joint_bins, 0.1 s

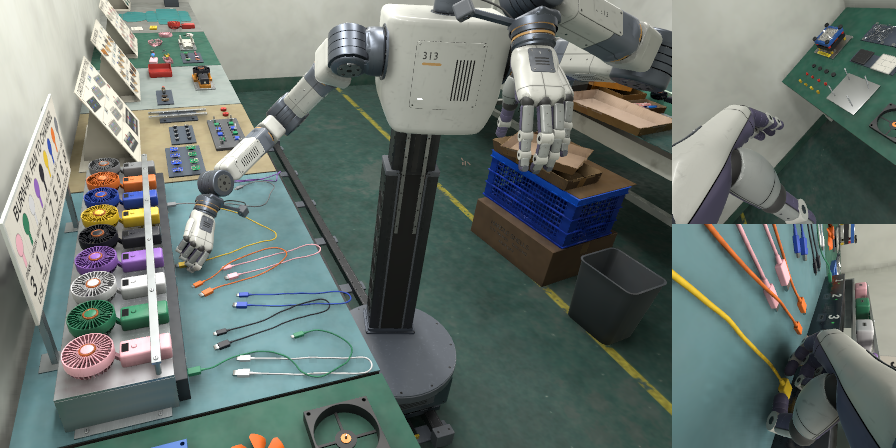R joints -43 24 39 97 66 -26 -81, 258 -618 0, 21 -58 -78, 94 34 0, 12, tips 17 27 106, 17 65 107, 6 43 74, -10 40 66, -21 39 59. L joints 104 12 -74 81 66 -96 64, 606 -15 498, 0 0 -100, -100 0 0, 96, tips 15 12 123, 21 -106 124, 4 -106 125, -13 -107 122, -28 -104 102. Torso joints 793. Base. Camera 1285 -321 791, -84 6 -54, 4 100 5

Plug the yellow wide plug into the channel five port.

128 128 128 128 128 128 128 36 128 128 128 128 129 128 128 128 128 128 128 128 128 128 128 128 128 128 128 128 128 128 255 128 128 128 128 128 128 128 128 128 128 128 128 128 128 128 128 128 128 128
